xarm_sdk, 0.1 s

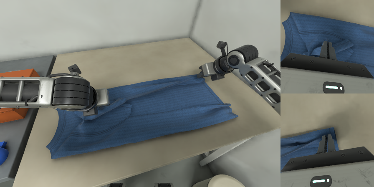R 577 -294 476, 56 12 -82, 22 -98 0, 6. L 392 159 498, 52 11 -84, 21 -98 0, 3. Base. Head 0 48. Camera 119 0 856, 67 0 -74, 0 -100 0
right.set_servo_cartesian([577.4, -294.1, 476.5, 180.0, -34.8, 12.6])
right.set_gripper_position(47)
left.set_servo_cartesian([392.2, 159.2, 498.2, 179.8, -32.4, 12.2])
left.set_gripper_position(25)
base.move(0.0, 0.0, 0.0)
head.move(0.0, 48.1)

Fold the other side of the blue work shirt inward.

right.set_servo_cartesian([573.3, -296.2, 470.4, 179.9, -35.3, 13.2])
right.set_gripper_position(58)
left.set_servo_cartesian([379.1, 155.2, 483.1, 179.6, -33.0, 12.6])
left.set_gripper_position(4)
base.move(0.0, -0.1, 0.0)
